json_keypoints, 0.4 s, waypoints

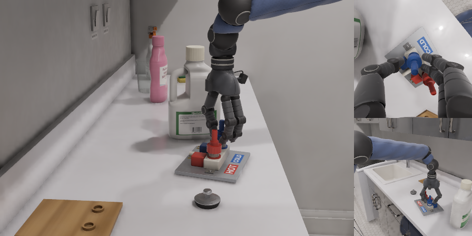R 765 -413 81, -1 0 -100, -77 64 1, 41, tips 0 -33 177, 15 31 178, -15 31 178. Base. Camera 506 693 469, 31 -90 -29, -94 -33 0
{"arm": {"points": [765.6, -413.1, 200.8, 788.1, -432.9, 80.6, 741.0, -393.4, 81.0], "thumb": [0.0, -32.9, 176.7], "index": [15.2, 31.0, 177.8], "middle": [-15.2, 31.1, 178.1]}, "base": [0.0, 0.0, 0.000]}

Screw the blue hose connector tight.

{"arm": {"points": [766.5, -410.3, 201.1, 795.5, -407.7, 80.7, 734.2, -412.8, 81.6], "thumb": [0.0, -32.5, 176.6], "index": [15.2, 31.1, 177.7], "middle": [-15.2, 30.3, 178.1]}, "base": [-0.1, 0.0, 0.000]}
